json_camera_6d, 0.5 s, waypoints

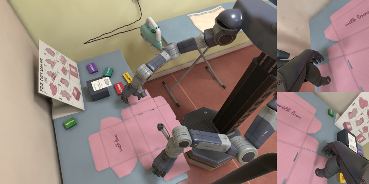R -33 47 1079, 22 50 84, -96 24 12, 60, tips 15 10 124, 21 84 125, 4 84 125, -12 85 122, -27 87 109. L 119 341 864, 23 50 84, 77 -62 17, 60, tips 15 -9 124, 21 -84 126, 4 -85 125, -12 -85 122, -27 -87 109. Base. Camera 954, -3 -58 -81
{"right": {"position": [-0.033, 0.047, 1.079], "rotation": [0.141, 0.833, -0.535, -0.964, 0.238, 0.117], "gripper": 0.060, "thumb": [0.015, 0.010, 0.124], "index": [0.021, 0.084, 0.125], "middle": [0.004, 0.084, 0.125], "ring": [-0.012, 0.085, 0.122], "little": [-0.027, 0.087, 0.109]}, "left": {"position": [0.119, 0.341, 0.864], "rotation": [-0.602, -0.602, 0.524, 0.766, -0.621, 0.166], "gripper": 0.060, "thumb": [0.015, -0.009, 0.124], "index": [0.021, -0.084, 0.126], "middle": [0.004, -0.085, 0.125], "ring": [-0.012, -0.085, 0.122], "little": [-0.027, -0.087, 0.109]}, "base": [0.000, 0.000, 0.000]}

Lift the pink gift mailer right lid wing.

{"right": {"position": [-0.050, 0.049, 1.069], "rotation": [0.061, 0.729, -0.681, -0.953, 0.246, 0.178], "gripper": 0.059, "thumb": [0.015, 0.009, 0.124], "index": [0.021, 0.084, 0.125], "middle": [0.004, 0.084, 0.125], "ring": [-0.012, 0.085, 0.122], "little": [-0.027, 0.087, 0.109]}, "left": {"position": [0.128, 0.320, 0.877], "rotation": [-0.436, -0.690, 0.578, 0.878, -0.466, 0.107], "gripper": 0.080, "thumb": [0.015, 0.001, 0.124], "index": [0.021, -0.095, 0.126], "middle": [0.004, -0.095, 0.125], "ring": [-0.012, -0.095, 0.122], "little": [-0.027, -0.093, 0.108]}, "base": [0.000, 0.000, 0.000]}
